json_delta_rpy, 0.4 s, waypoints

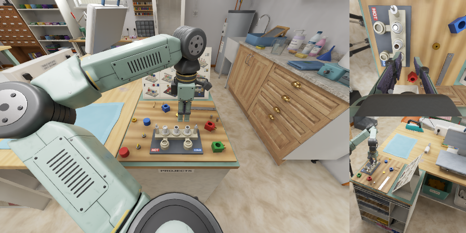R 587 -35 122, -1 1 -100, 100 0 -1, 31. Base. Head 0 43. Camera 239 0 434, 73 0 -68, 0 -100 0

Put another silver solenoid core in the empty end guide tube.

{"arm": {"position": {"x": 55.1, "y": -142.4, "z": -21.9}, "rotation": {"roll": -0.2, "pitch": -0.3, "yaw": 0.0}}, "base": {"forward": 0.0, "left": 0.1, "turn_left": 0.0}, "head": {"pan": -0.1, "tilt": 0.0}}
